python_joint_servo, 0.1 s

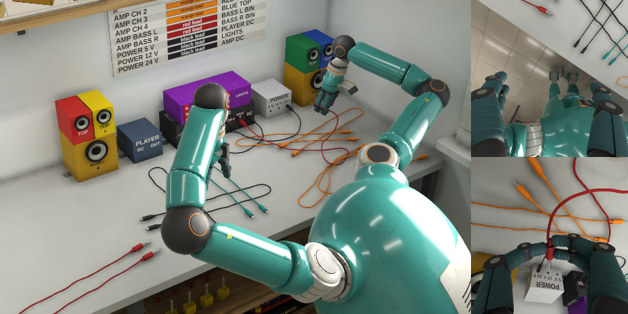R joints 124 131 -81 102 106 -92 -84, 375 -574 86, 18 -1 -98, 11 99 1, 6, tips 0 -12 129, 12 10 130, -12 11 131. L joints 157 74 -73 105 -47 113 -14, 372 167 258, 0 0 -100, 0 -100 0, 126, tips 0 75 145, 12 -74 147, -12 -74 147. Torso joints 324. Base. Camera -269 1308 1231, 38 -74 -56, -89 -46 2
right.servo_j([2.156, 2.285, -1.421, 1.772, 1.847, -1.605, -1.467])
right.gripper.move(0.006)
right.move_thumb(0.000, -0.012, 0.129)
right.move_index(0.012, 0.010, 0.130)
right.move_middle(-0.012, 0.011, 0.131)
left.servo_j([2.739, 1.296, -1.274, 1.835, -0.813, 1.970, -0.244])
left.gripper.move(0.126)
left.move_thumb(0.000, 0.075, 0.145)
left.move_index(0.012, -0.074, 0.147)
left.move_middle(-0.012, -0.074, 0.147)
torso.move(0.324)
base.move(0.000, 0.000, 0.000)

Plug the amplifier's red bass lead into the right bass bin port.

right.servo_j([2.120, 2.289, -1.445, 1.613, 1.820, -1.591, -1.465])
right.gripper.move(0.000)
right.move_thumb(0.000, 0.000, 0.121)
right.move_index(0.012, 0.000, 0.125)
right.move_middle(-0.012, -0.001, 0.125)
left.servo_j([2.739, 1.296, -1.274, 1.834, -0.813, 1.971, -0.245])
